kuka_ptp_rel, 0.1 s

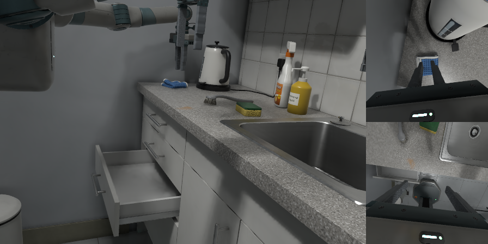R joints 107 8 -83 95 108 -97 90, 517 69 1142, 0 0 -100, 0 -100 0, 128. L joints 88 49 -71 42 75 -97 16, 719 628 1008, 5 2 -100, 42 -91 0, 26. Torso joints 706. Camera 137 -838 1168, 38 89 -27, 93 -37 9

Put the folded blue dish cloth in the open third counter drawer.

L: PTP_REL {A1 -0.76, A2 0.65, A3 0.19, A4 1.57, A5 0.33, A6 0.15, A7 0.44}
L: GRIP(53.8)
